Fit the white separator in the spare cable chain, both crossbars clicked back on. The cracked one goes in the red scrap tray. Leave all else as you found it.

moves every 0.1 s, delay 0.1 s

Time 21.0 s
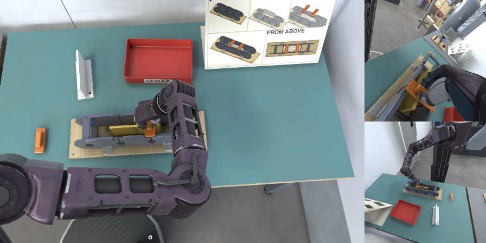C571 R471718324500600500400500493010t513528604i520550605m506550605r492534548l482534543e497653266

R497491500t503529486i497486494m499485492r500501499l500501499
R495482503t503526489i497487495m499487494
R487475510t502523490i498488495m498488494
R478475518t502522491i498489496m497489495r499501500
R467477528t502521492i499490496e500493529
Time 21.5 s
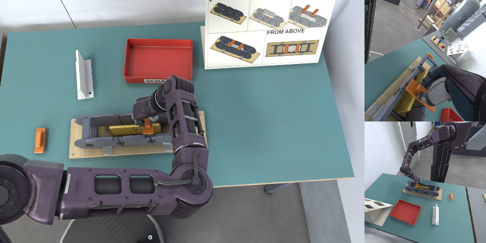C571 R468712326500600500400500493010t513528604i520550605m505550605r492535547l482535543e498650268

R459480535t502520492m500490495e497494540
R453489539t502519493e492498547
R452500540i498491497e487501550
R456516537t502518493m500491496
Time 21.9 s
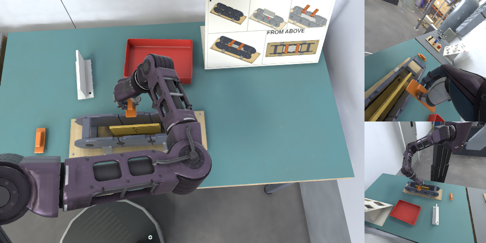C571 R453706339500600500400500493011t513527604i520550605m505550605r491536547l481535543e495649284

R462529533
R469542527
R476550521t501518494
R483554513
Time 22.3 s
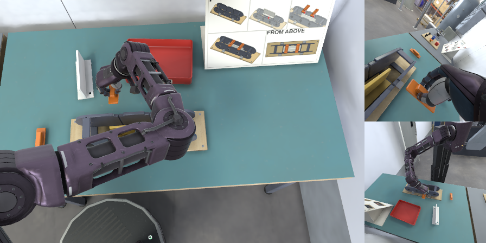C571 R440717351500600499400500493011t513527604i520551605m505550605r491536547l481535543e486654299

R489552508
R493546503
R496538501
R498529500
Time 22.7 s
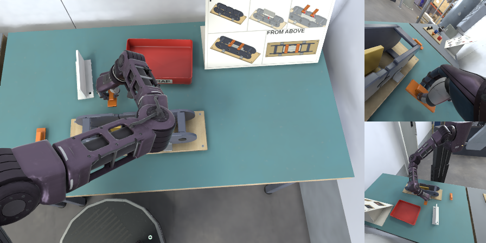C571 R436736354500600500400500493011t512527605i520550605m505550605r491536547l481535543e476665302

R499520499
R499510499
R499504499
hold
